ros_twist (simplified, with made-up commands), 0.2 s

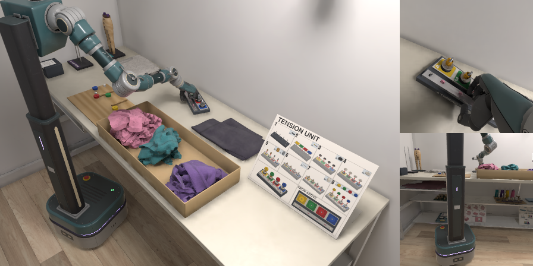R 497 -475 819, 2 -1 -100, 73 -69 2, 14, tips 18 27 106, 17 66 106, 6 44 70, -10 40 63, -22 40 56. Base. Camera -909 -1328 1827, 70 39 -60, 49 -87 0

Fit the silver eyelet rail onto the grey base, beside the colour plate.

twist: {linear: {x: 0.000, y: -0.001, z: 0.003}, angular: {x: 0.00, y: 0.00, z: 0.00}}
gripper: {position: 0.015}
thumb: {thumb_x: 0.000, thumb_y: 0.000, thumb_z: 0.000}
index: {index_x: 0.000, index_y: 0.000, index_z: 0.000}
middle: {middle_x: 0.000, middle_y: -0.005, middle_z: 0.003}
ring: {ring_x: 0.000, ring_y: 0.000, ring_z: 0.007}
little: {little_x: -0.001, little_y: 0.000, little_z: 0.006}
cmd_vel: {linear: {x: 0.000, y: 0.000}, angular: {z: 0.00}}
